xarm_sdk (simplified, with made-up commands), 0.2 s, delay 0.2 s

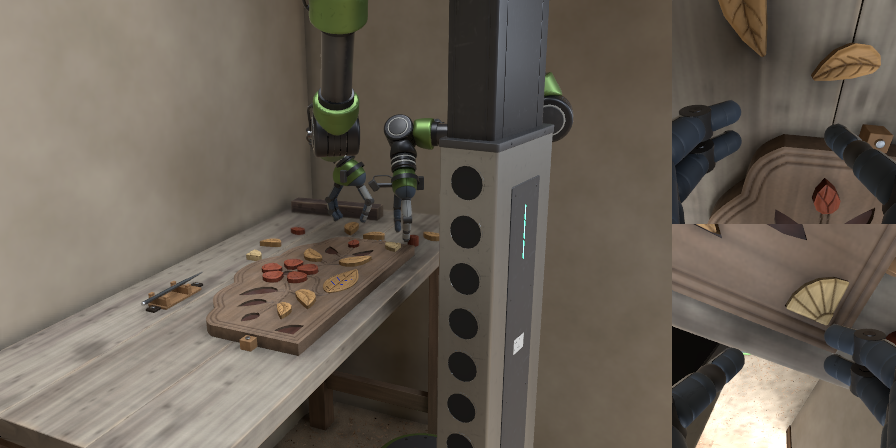R 174 -116 72, 1 0 -100, 65 -76 1, 55, tips 0 -37 145, 12 36 147, -12 35 147. L 385 -172 61, 1 0 -100, -98 -22 0, 58, tips 0 37 145, 12 -38 146, -12 -37 146. Base. Camera -674 1163 560, 61 -74 -29, -77 -63 -3
right.set_servo_cartesian([174.5, -116.0, 72.0, 179.5, -0.2, 40.4])
right.set_gripper_position(372)
right.move_thumb(0.0, -36.6, 145.4)
right.move_index(11.5, 35.9, 146.6)
right.move_middle(-11.5, 35.4, 146.6)
left.set_servo_cartesian([384.9, -172.4, 61.3, -179.7, -0.3, -77.4])
left.set_gripper_position(388)
left.move_thumb(0.0, 37.2, 145.2)
left.move_index(11.5, -37.5, 146.3)
left.move_middle(-11.5, -37.3, 146.1)
base.move(0.0, 0.0, 0.0)

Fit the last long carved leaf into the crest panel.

right.set_servo_cartesian([173.5, -116.3, 72.1, 179.9, -0.1, 40.4])
right.set_gripper_position(375)
right.move_thumb(0.0, -36.9, 145.4)
right.move_index(11.5, 36.6, 146.3)
right.move_middle(-11.5, 35.5, 146.5)
left.set_servo_cartesian([384.5, -173.6, 61.4, -179.9, 0.0, -77.4])
left.move_thumb(0.0, 37.5, 145.2)
left.move_index(11.5, -37.2, 146.2)
left.move_middle(-11.5, -37.2, 146.2)
base.move(9.4, -68.4, 5.1)
